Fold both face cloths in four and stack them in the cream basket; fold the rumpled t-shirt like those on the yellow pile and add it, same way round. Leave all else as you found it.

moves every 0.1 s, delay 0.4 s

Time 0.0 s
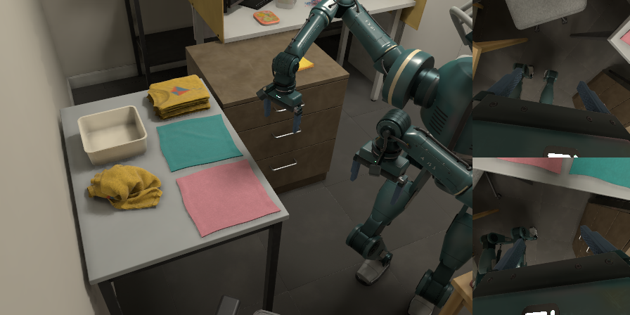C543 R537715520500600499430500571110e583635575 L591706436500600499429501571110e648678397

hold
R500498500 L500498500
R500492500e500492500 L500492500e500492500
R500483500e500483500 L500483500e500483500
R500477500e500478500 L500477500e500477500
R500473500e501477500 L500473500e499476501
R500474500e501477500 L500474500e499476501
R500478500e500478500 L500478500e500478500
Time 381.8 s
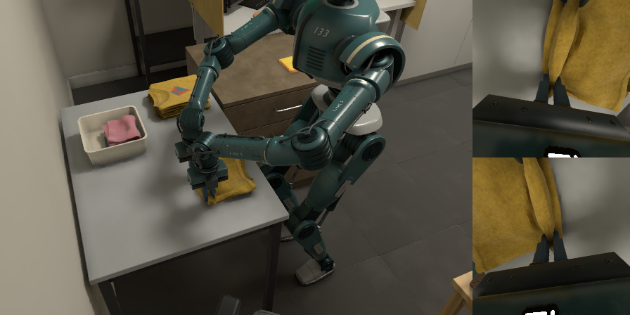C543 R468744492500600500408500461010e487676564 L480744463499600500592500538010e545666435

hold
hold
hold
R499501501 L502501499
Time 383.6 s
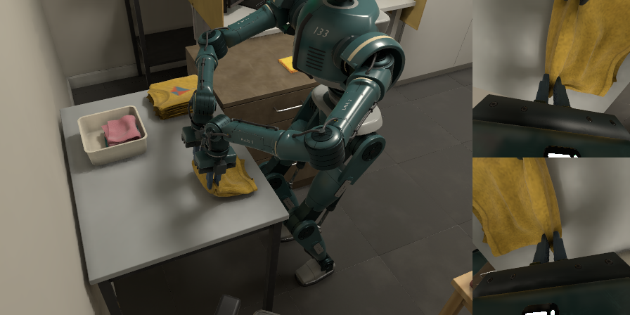C543 R471731494487599496409487461009e481671571 L483731465488599495591513539010e551660429

R505484502497500507500 L505484502497500506500
R506481503496501508500 L505480503497500508500
R507479503496501508500 L506479503497501508500
R507478503496500508500e494487507 L506478503497501508500e510488494
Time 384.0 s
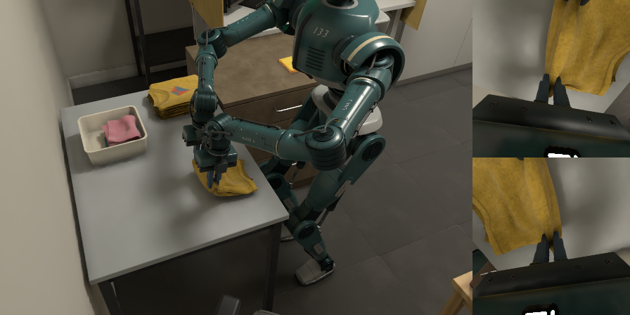C543 R471729494485599494409484461009e481670572 L483729465485599494591516538010e553659428

R507479503497500508500 L506479503496500508500
R507479503497500508500 L507479503496500508500
R507479504497500508500 L508479503497500508500
R508479504496500508500 L508479503497500508500
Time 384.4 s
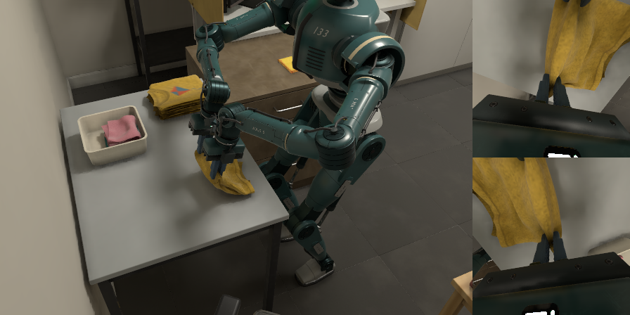C543 R474721495474596490411472463009e479668575 L486722466475596490589527537010e556657425

R508480504496501508500 L508479504496501508500
R508479503497501508500 L508479504496501508500
R506479503497500508500 L506479503496500508500
R505478502497500507500 L505479502497500508500
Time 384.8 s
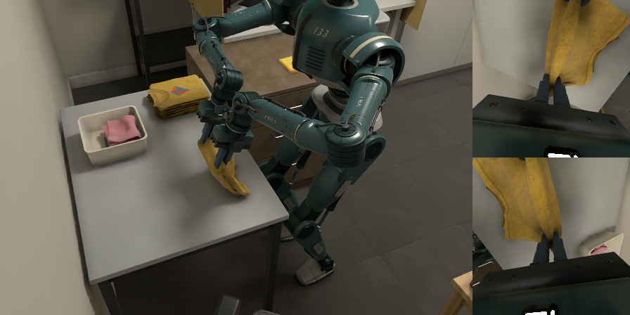C543 R478711497462591484416458465009e477662578 L489711467462591485584541535010e561652422

R503478502497500507500 L503478502497500507500
R503478502497500507500 L502478501497500506500
R502477501497500506500 L502478501497500506500
R501477501498500506500 L502477502497500506500
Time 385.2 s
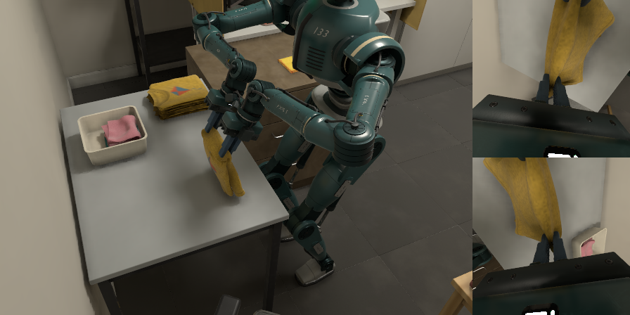C543 R480702498451585480421447468009e476658578 L492702469451585481579553532009e565650421

R501477501498500506500 L501477501497500506500e502488500
R501478502498500506500e499484499 L500478501497500506500
R500482502498501505500e500488499 L500482501498500505500
R500488501498501504500e500491500 L500488501499500504500
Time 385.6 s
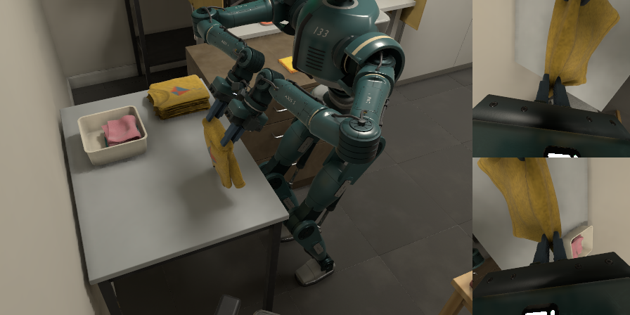C543 R481692499444579477426439470009e476653577 L493692470444579477574561530009e566647420

R500495500499500502500e500496500 L500494500
Re500499500
hold
hold
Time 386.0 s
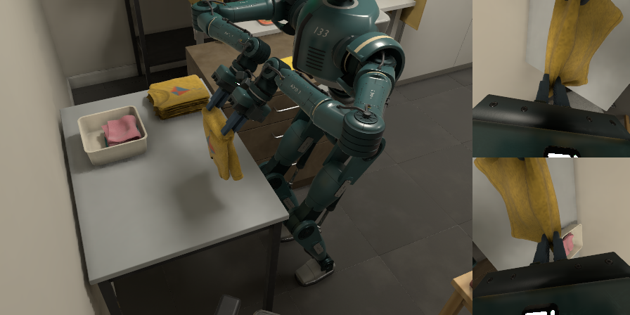C543 R482684499438574475431433473009e476648577 L493684470438574475569567528009e567643420

hold
hold
hold
hold
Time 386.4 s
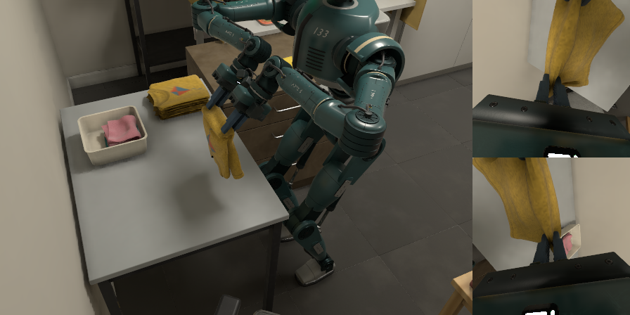C543 R482684499438574475431433473009e476648577 L493684470438574475569567528009e567643420

hold
hold
hold
hold
hold
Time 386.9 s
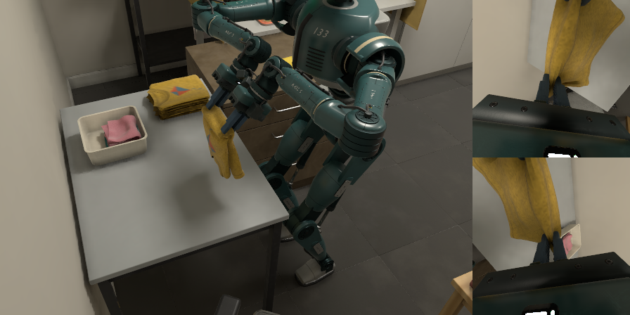C543 R482684499438574475431433473009e476648577 L493684470438574475569567528009e567643420

B500499498
B499499494
B499499494
R500499500
B499499499
B499499497
B499499495
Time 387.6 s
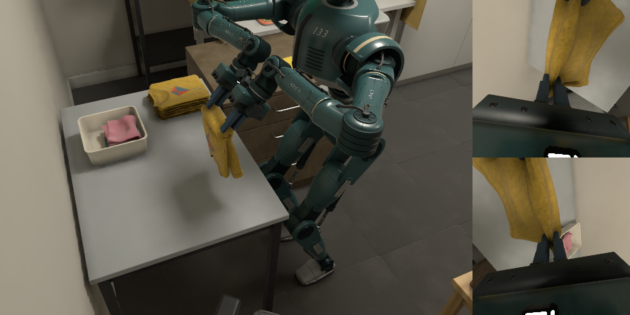C543 R481684501437574476431433474009e476648579 L492684472437574476569567527009e565643421

B499499494
B498498493
B498498491
B498497490
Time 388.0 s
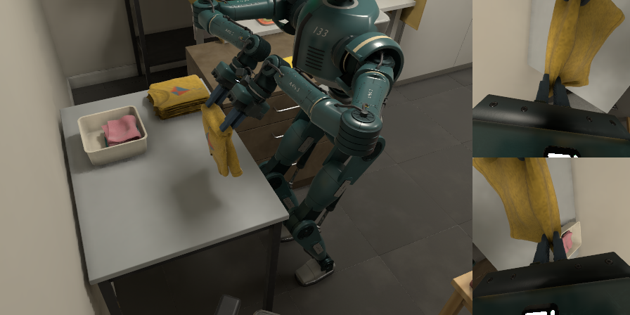C543 R481684502437574476431433474009e477648580 L492684473437574477569567526009e565643421

B498497489
B497497487
B497497486
B496497486
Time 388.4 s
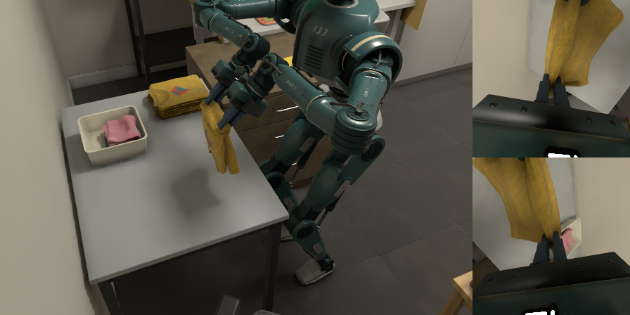C543 R480684506437574478430433476009e478648584 L490684476437574478570567525009e562643423

B496496485
B496496483
B497496483
B496496483
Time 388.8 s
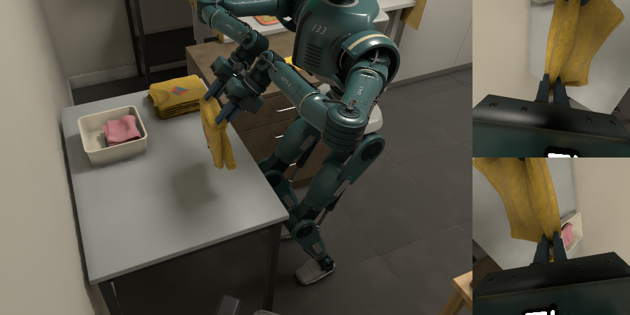C543 R479684512436574480429433479009e480648590 L488684482436574481571567522009e557643426

B496496483
B496496482
B496496482
B496495482
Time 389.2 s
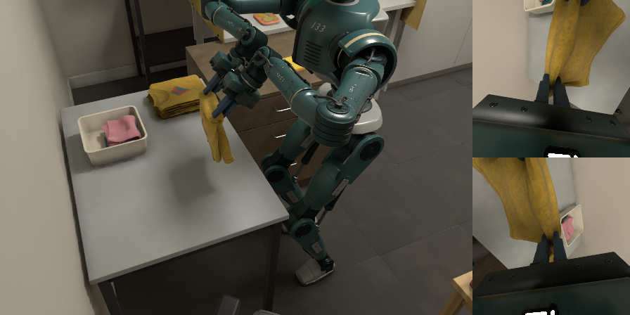C543 R478684518435574483428433482009e482648595 L486684488435574484572567519009e553643428

R500500500 B496495482
B496496483
B496496483
B497496484
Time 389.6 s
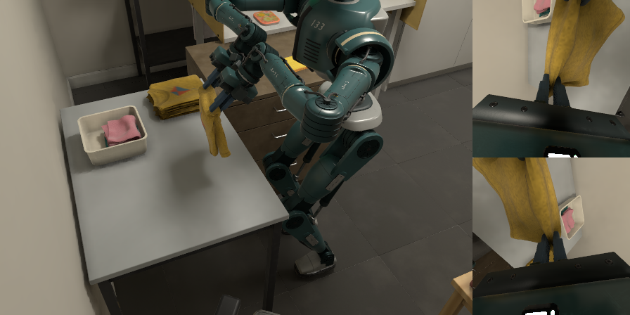C543 R478684527434574487427433486009e487648605 L483684496434574488573567515009e546643434

B497496485
B497497485
B497497486
B497497488
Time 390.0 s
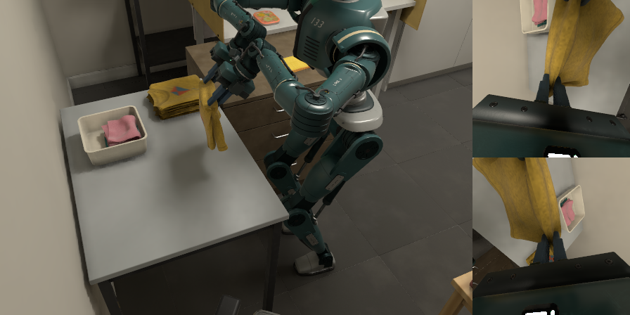C543 R477684534433574490427433489009e490648610 L482684503434574490573567511009e543643437

B497497489
B497498490
B498498491
B499498493
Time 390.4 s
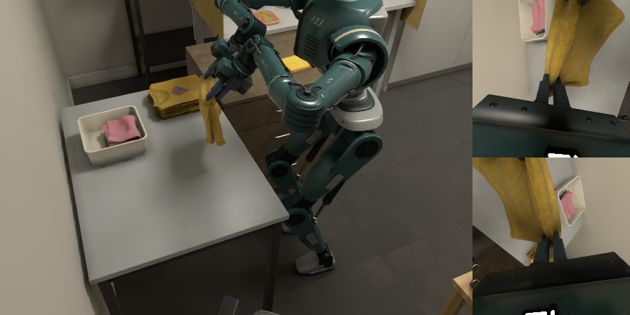C543 R477684540433574493426433492009e493648616 L480684509433574493574567508009e538643441

B499499494
B499499496
B499499497
hold
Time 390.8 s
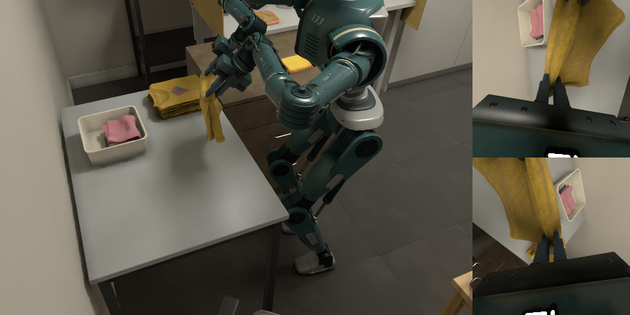C543 R478684545433574495426433495009e496648621 L480684514433574495574567506009e535643444

hold
hold
hold
hold
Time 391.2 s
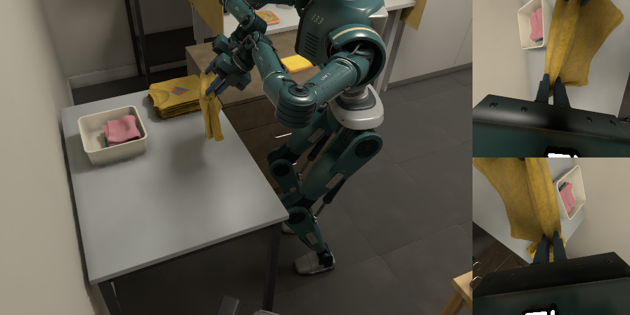C543 R478684547433574496426433495009e497648622 L480684515433574496574567505009e534643445

hold
hold
hold
hold
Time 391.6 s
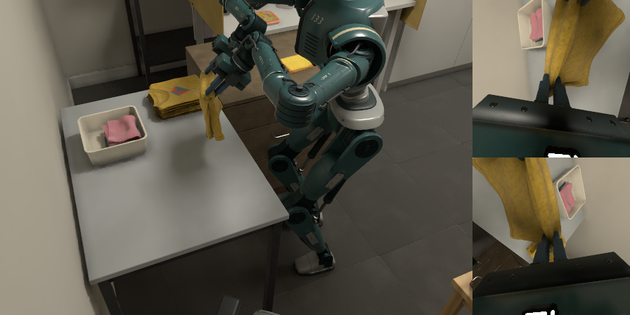C543 R478684547433574496426433495009e497648622 L480684515433574496574567505009e534643445

hold
hold
hold
hold
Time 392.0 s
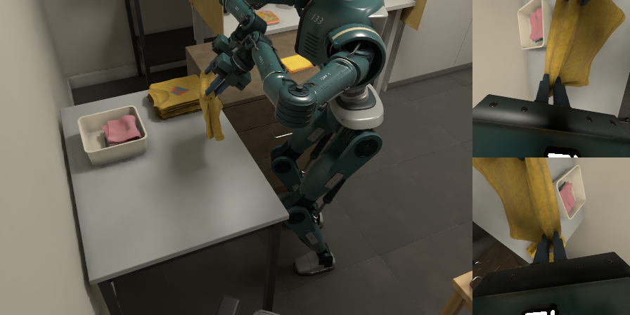C543 R478684547433574496426433495009e497648622 L480684515433574496574567505009e534643445

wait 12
R491499506500499500500 L492499507500499500500
R480498514500498500500 L483498514500498500500
R469498521499498500500 L473498521499497500500
R464497525499497500500 L468497525499497500500
R461497526500496500500 L467497527500497501500
R462497526500496500500 L468497527500497501500
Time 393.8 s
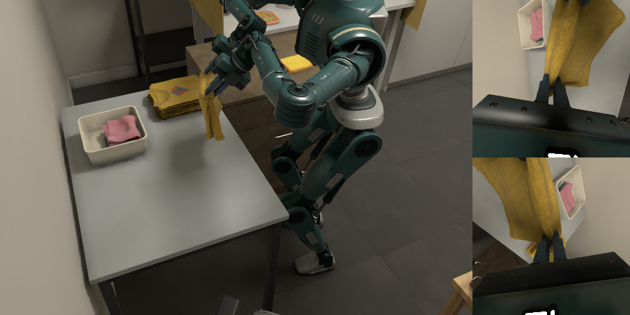C543 R475684548433574495426433494009e497648626 L477684517433574496574567506009e530642448

R464498524500496500500 L468497525500496501500
R466498523500496500500 L470497524500496500500
R466499523500496500500 L471498524500496500500e483496531
R467499523499497501500 L472498523500497501500
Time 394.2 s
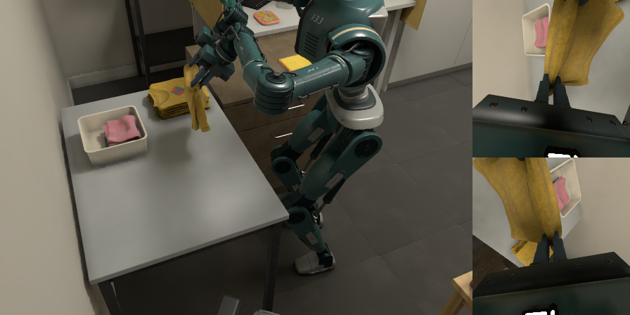C543 R462683558433574492426433491009e499648637 L466683526434574492574567509009e521642458

R469499521499497501500 L472498522500497501500
R470499520500496500500 L473499521500496501500
R470499520500496500500e504498510 L474499521500496501500
R472499520500496500500 L475499520500496501500
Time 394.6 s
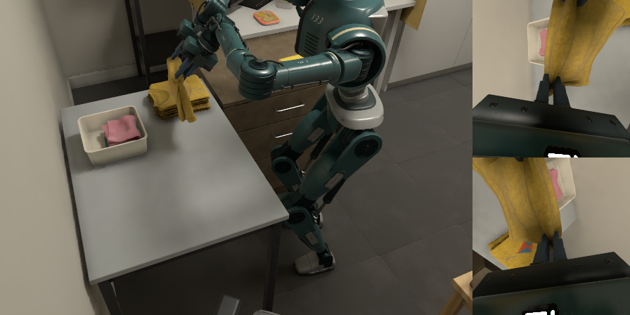C543 R447682568434575488427433487009e502649647 L453682537435575488574566513009e512641473

R473499519500496501500 L477499519500496501500
R474499517500496501500 L478500518500497500500
R475499517500497500500 L478500518500497500500
R476500517500497500500 L479500518500496501500
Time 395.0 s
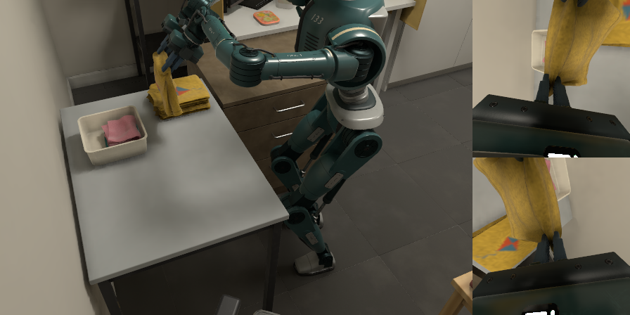C543 R434682577435574484428433483009e504649652 L442682547435575484572567517009e507641487

R477500516500496500500 L480499517500496501500
R478500515500496501500 L481499516500497501500
R480501514500497501500 L482501515500497501500
R481503513500498501500 L483503514499498502500
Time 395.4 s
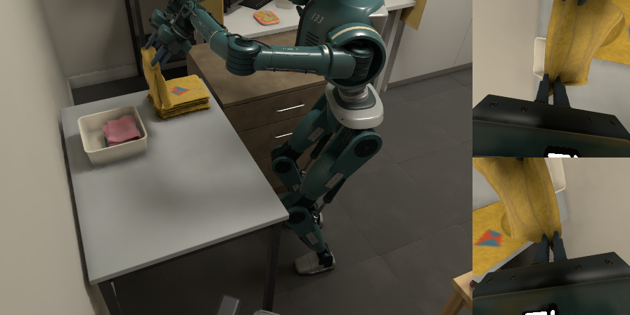C543 R422681585436574481429433479009e505649654 L432682555437575481572566521009e505642501

R482504512499498501500 L484504513499498502500
R484504511499498501500 L486504512500498501500
R488503508500498501500 L489503509500498501500
R492502505 L493502506
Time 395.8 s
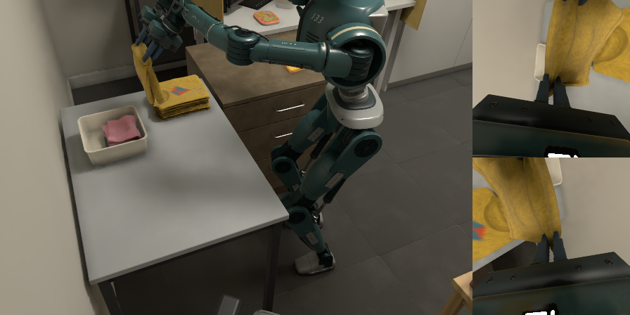C543 R412682593437574477430433475009e504651653 L423682563437574477570567525009e506643520

R496501502 L496501502
R499501501500500501500
L500500500500499501500
hold
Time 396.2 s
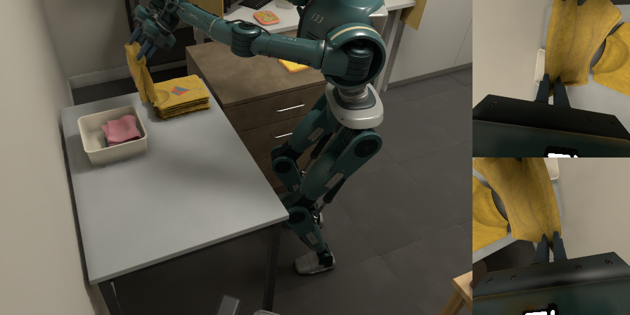C543 R406684597437573475432432473009e504652651 L418684568437574475569568527009e509645533

hold
hold
hold
R500499500
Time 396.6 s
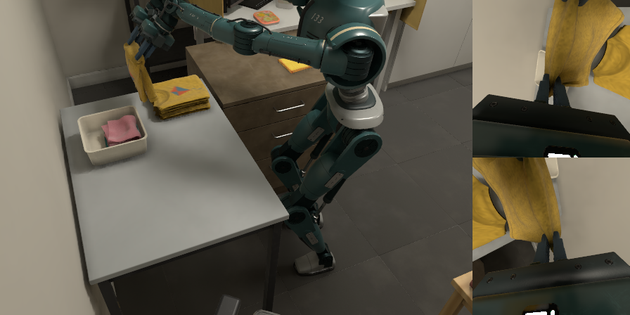C543 R405684597436573475432432473009e504652651 L417684568437573474568568527009e509646534

hold
hold
hold
hold
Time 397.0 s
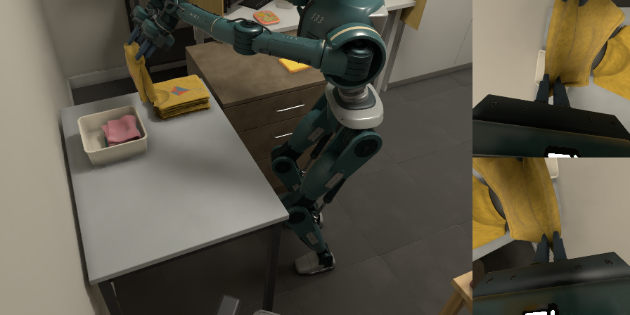C543 R405684597436573475432432473009e504652651 L417684568437573474568568527009e509646534

hold
R499504498 L499503498
R498508497499499501500 L497507497500500501500
R497512496499499502500 L496512496499500503500
R497513496499500503500 L497514496499500503500
R499515496499500503500 L498515497499500503500
R500515498499500503500 L499515498499500503500
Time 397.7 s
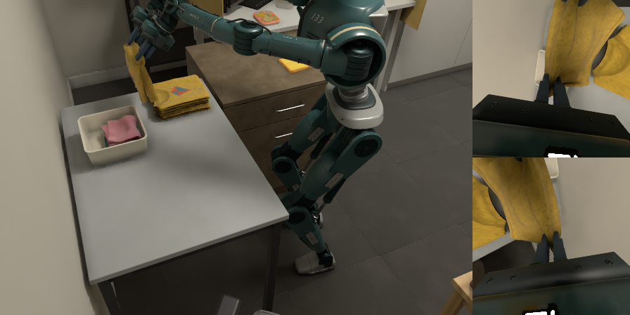C543 R405685597436573475432432473009e503652651 L417685567437573474568568527009e509646534

R501515501499500503500 L500515500499500503500
R501515501499500503500 L501514501499500503500
R502511501499500503500e502502506 L503511501
R505508502499500502500e504502508 L505507501499500502500e497501493
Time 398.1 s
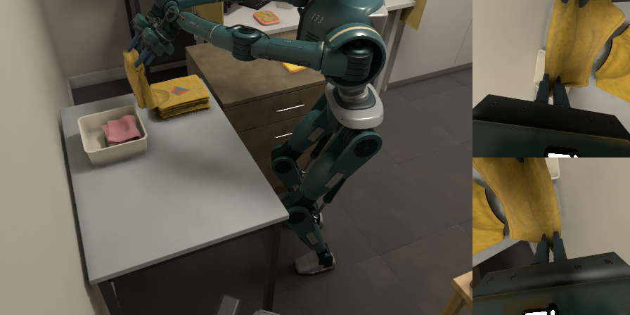C543 R404691595433570473435428474009e504657651 L416692566433569473564572526009e508650531

R510503504499499502500e506503513 L510504503499500502500
R515503506 L515503506
R518503508499500501500 L518503508499500501500
R520503508499500501500 L519502508499500502500
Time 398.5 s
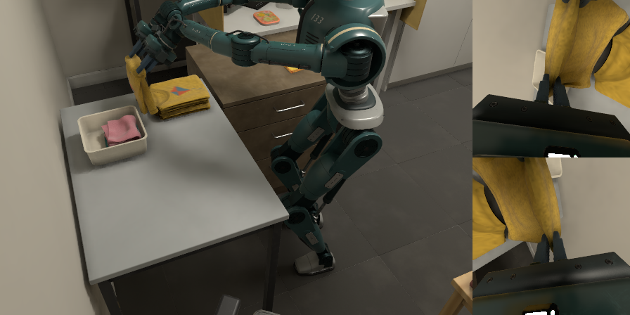C543 R405696596431567473438426475009e505659653 L417697566431567472562574525009e508653530

R520503508499500502500 L520503508
R519504508499500502500 L519504508499499502500
R518506508499500502500 L518506507499499502500
R518506508499500503500 L518507508499500503500
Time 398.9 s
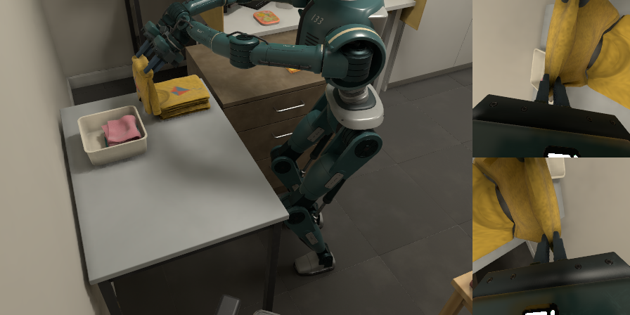C543 R413698599430565471440424475009e510660662 L424698569429565472560576524009e507652525

R518507507499500503500 L518508507499500503500
R518508507498500503500 L518508507498500503500e501500501
R517509507498500503500 L517508507498500503500
R517510507 L517509507
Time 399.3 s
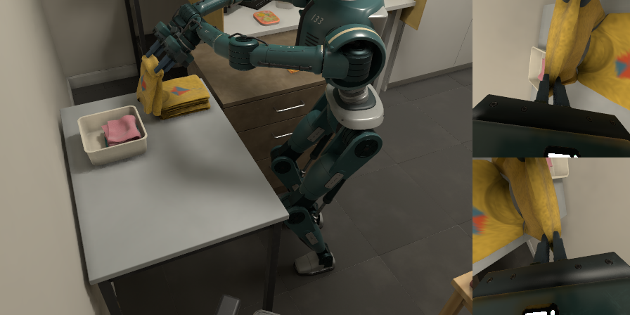C543 R421700602427562471442422476009e516663669 L432700573427562471558578524009e506653523

R516511507499499502500 L516511507499500502500
R515511506499499503500 L515512506499500503500
R516513506499500503500 L516513507499500503500
R515513506499500503500 L515513507499500503500
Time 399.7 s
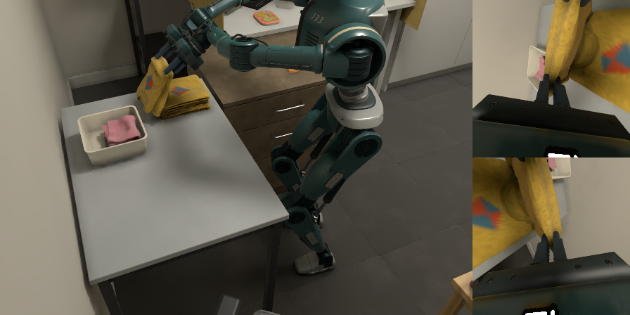C543 R427703605425559470445419478009e521664674 L439703575425559470554581522009e506653524

R514513506498500503500 L515513506498500503500
R514513506499500503500 L514513505
R514513505499500502500 L513513505499499502500
R513514506499500502500 L513514506499500503500
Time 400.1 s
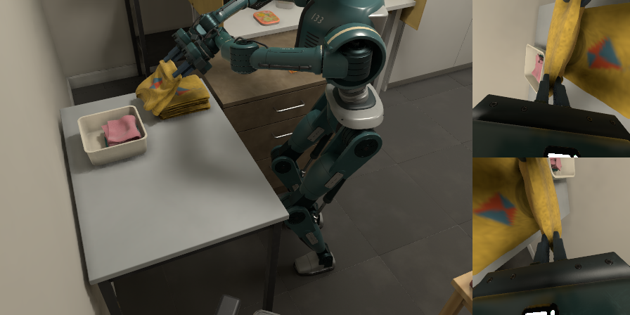C543 R435709608423555469449417479009e528668680 L446709578422555469551583521009e507658526

R512514505499500502500 L512513506499500503500
R512514505499500502500 L512514505499500502500
R512512505499500502500 L511512504499500502500
R511511505499500503500 L511511504499500502500
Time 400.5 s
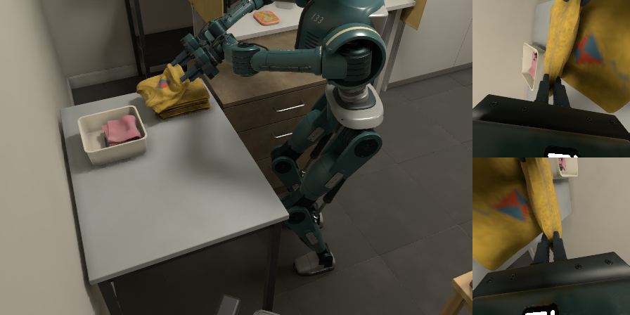C543 R441715610421552468452415480009e534671682 L452715581421552468548586519009e509662529

R510510504 L511509504499500502500e503504507
R509508504499500502500 L510508504499500502500
R509506504499500502500 L509507504500500502500
R509506503499500502500 L508506504500500502500e504510503
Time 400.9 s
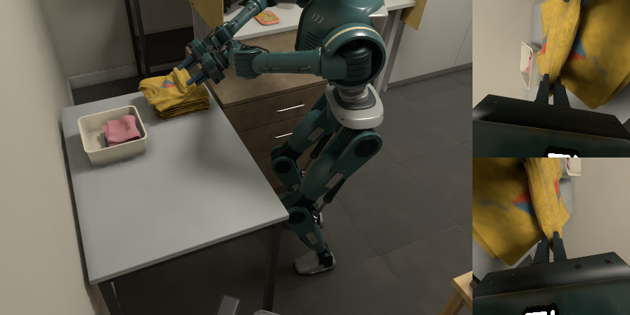C543 R445720612420550467454413481009e538673684 L457720582419549468546587518009e510665531

R506504502 L506504503e503510502
R504503502 L504503501499500501500e503510501
L502501501
R501500500500500501500
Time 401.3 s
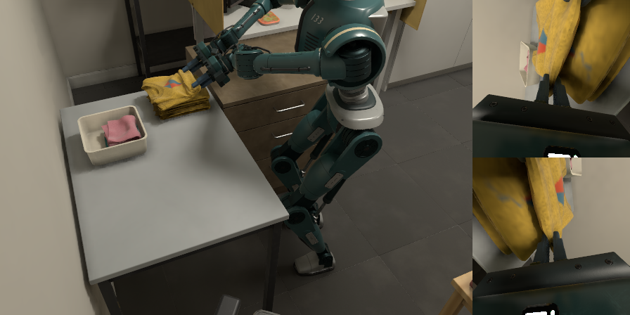C543 R449723614418547467457412482009e542676685 L461723584418547467543588518009e512667534

hold
R500500500
hold
hold
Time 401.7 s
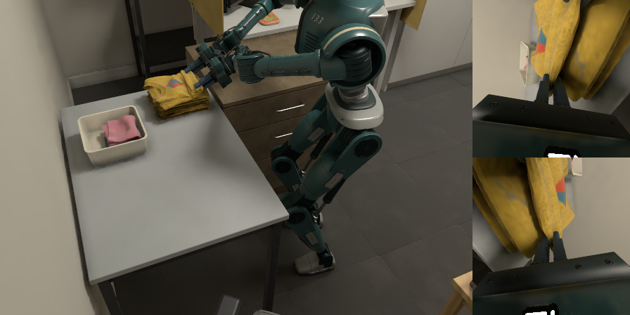C543 R451724614418546467458411483009e544677686 L462724585417545467542589517009e513671534

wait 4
R502501501 L501501501
R503502503 L503502502
R504503504 L504503503
R505503503499500500519 L503503503500499500518
L502502502
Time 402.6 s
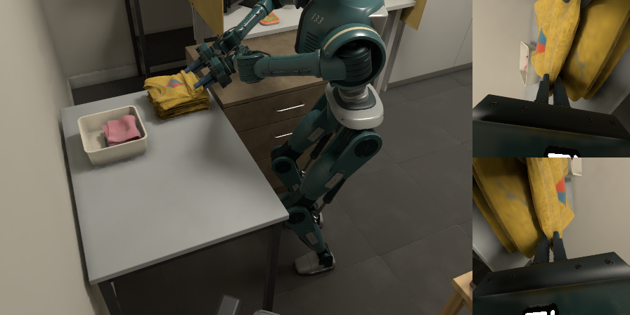C543 R451724614417546467458411483009e544677686 L462724585417546467542589517009e513671534

R501500501500500500516 L501501501500500500512
R501501501
hold
L501500501
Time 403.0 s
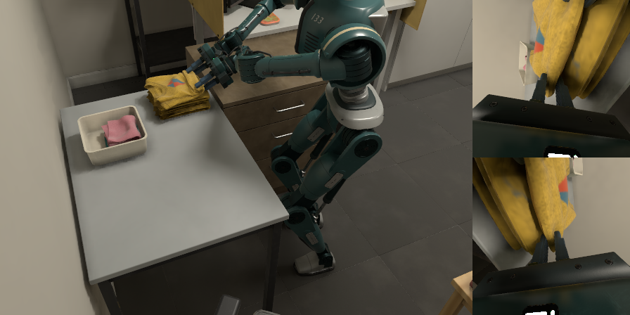C543 R453725615417545466458411483022e546677687 L464725586418545466542589517026e514672536

R502502502
hold
hold
hold
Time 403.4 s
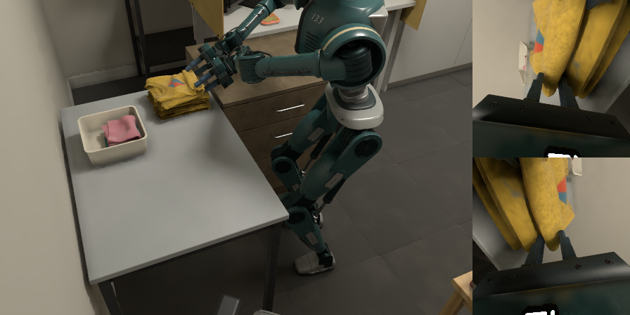C543 R453725615417545466458411483029e546677687 L464726586417545467542589517030e514672536

R501500500501500499500 L501499500500500499500
R501498500501500497505 L501498500501500498504
R500497501502500495500 L500497500502500496500
R500496501503500494511 L500497500503500494508
R501497500504500492500 L501498501503500492500
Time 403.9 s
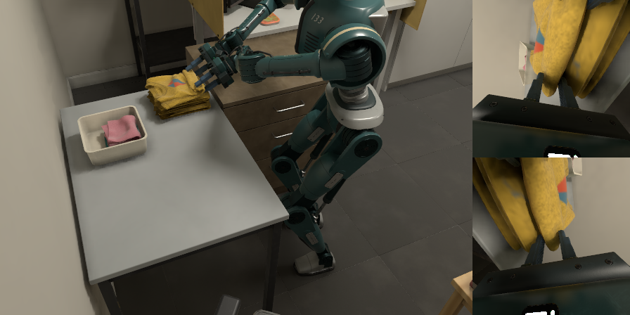C543 R453725616417545467458411483029e547676687 L464725586417546467542589517030e514672536

R501498500504500491515 L503499501504500491506
R501499501504500490500 L502499501504500490500
R502500501504500489505 L502499501504500490506
R502500501504500490500 L502499501504500490500
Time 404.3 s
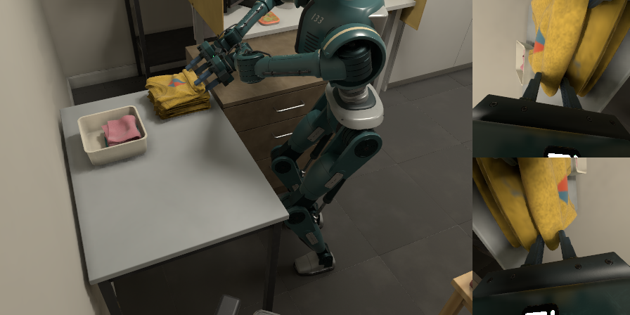C543 R453724616420551468452414481032e545673688 L464724586420551468547586519041e513671534

R502501501505500490506 L501500500504500490505
R501500501505500490500 L501500501504500490500
R501500501504500490505 L501500501505500490505
R500499500504500490500 L500500500505500490500
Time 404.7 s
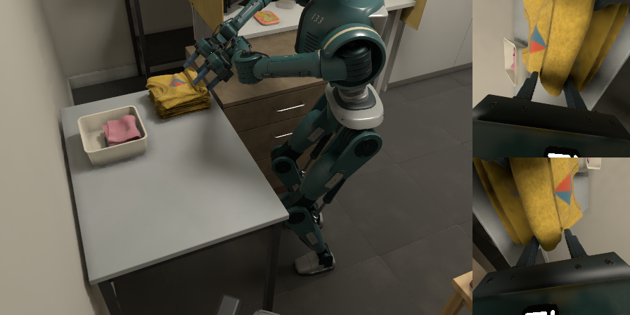C543 R454723616430566472439425476052e540668687 L466724587430565471560576524053e511669530

R500499500504500490506e486493493 L500500500504500490506
R500499500504500490500 L500499500504500490500e497495496
R500499500504500490505 L500499500504500490505
R500500500504500490500 L500499500504500491500
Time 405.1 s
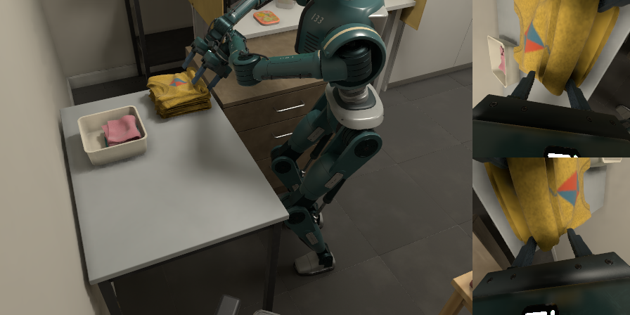C543 R454723616439576476430435472063e536666686 L466724587439575475570566528063e510669528

R499500500504500491500 L501501500504500491500
R499500500504500493500 L500500500503500492500
R500499500503500494500 L499500500502500494500
L500500500
